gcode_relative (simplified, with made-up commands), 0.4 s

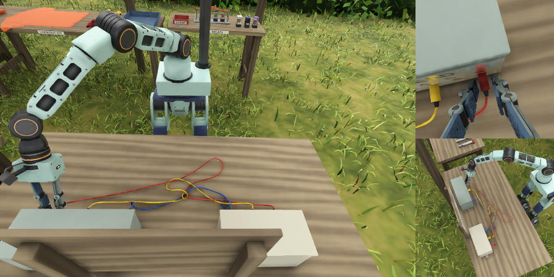R 671 -374 67, 41 -1 -91, -3 -100 0, 27. Base. Camera 985 44 697, -69 10 -71, 8 99 6

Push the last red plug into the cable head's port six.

G91 G1 X-20.3 Y0.6 Z36.5 A0.0 B0.0 C0.0 S66.7
